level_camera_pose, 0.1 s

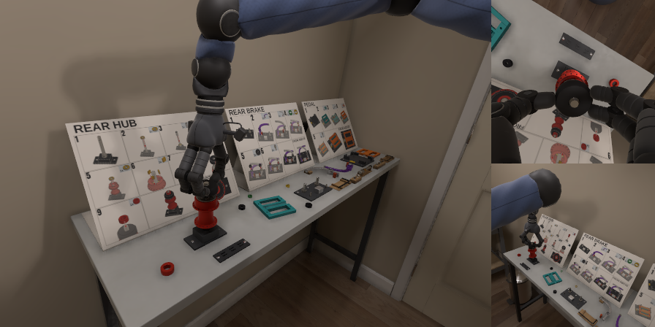R -74 280 521, -2 100 -6, -38 -6 -92, 46, tips 0 -36 160, 15 32 160, -15 33 160. Base. Camera 421, 2 38 93, 100 -7 0
R482570380498600494462494408046t500500500i500500500m500500500 B500500500

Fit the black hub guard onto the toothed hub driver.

R482572381497600494462494408031t500505498i500495499m500496499
